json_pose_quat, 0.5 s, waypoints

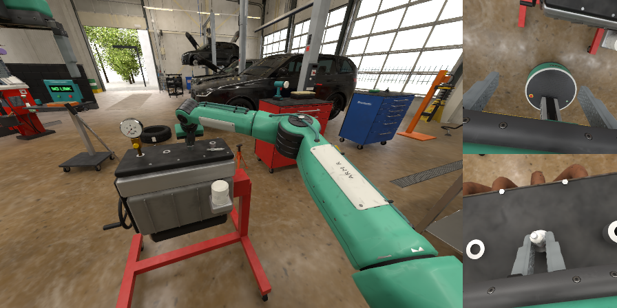R 844 -56 37, 57 2 -82, 4 -100 0, 16. L 616 236 336, 0 0 -100, 0 -100 0, 110. Camera 145 -28 336, 84 -28 -47, -32 -95 0
{"right": {"position": [0.844, -0.056, 0.037], "rotation": [0.007, -0.953, -0.019, -0.301], "gripper": 0.016}, "left": {"position": [0.616, 0.236, 0.336], "rotation": [0.000, 1.000, 0.000, -0.002], "gripper": 0.110}}

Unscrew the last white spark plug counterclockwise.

{"right": {"position": [0.844, -0.063, 0.041], "rotation": [0.123, -0.872, -0.387, -0.274], "gripper": 0.000}, "left": {"position": [0.614, 0.235, 0.336], "rotation": [0.000, 1.000, 0.000, -0.001]}}
